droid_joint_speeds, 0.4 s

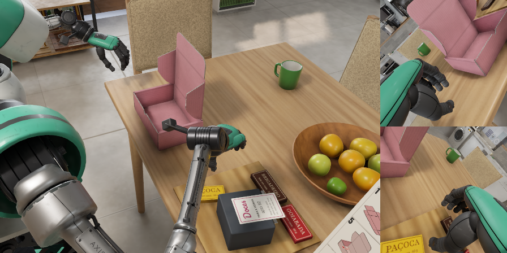R joints 23 66 -13 127 57 -60 18, 498 -230 895, 16 7 -99, 90 40 17, 66, tips 15 7 124, 21 87 125, 4 88 125, -13 88 122, -28 90 109. L joints 8 72 0 102 112 -49 -51, 513 336 867, 22 -23 -95, -64 70 -32, 26, tips 15 -26 124, 21 -67 125, 4 -68 126, -13 -68 122, -27 -70 109. Torso joints 199. Base. Camera -5 -718 1591, 48 59 -65, 79 -61 3

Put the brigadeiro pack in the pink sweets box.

[-0.01, 0.01, 0.01, 0.02, 0.00, 0.00, 0.01, 0.31, 0.000, 0.000, 0.000, 0.000, 0.000, 0.000, 0.000, 0.000, 0.000, 0.000, 0.000, 0.000, 0.000, 0.000, 0.000, -0.04, -0.01, 0.06, -0.03, 0.05, -0.05, -0.07, 0.73, 0.000, 0.000, 0.000, 0.000, 0.000, 0.000, 0.000, 0.000, 0.000, 0.000, 0.000, 0.000, 0.000, 0.000, 0.000, 0.000, 0.009, -0.025, 0.024]
